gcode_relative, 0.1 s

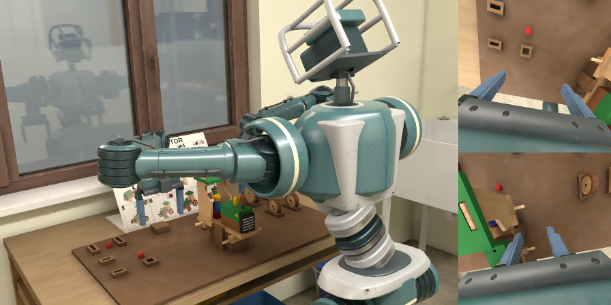R 382 20 169, 14 0 -99, 1 -100 0, 46. L 376 330 164, 0 0 -100, 0 -100 0, 106. Base. Camera -710 852 640, 79 -55 -25, -58 -81 -4

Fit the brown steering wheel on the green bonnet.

T1 G91 G1 X16.7 Y-12.4 Z-9.2
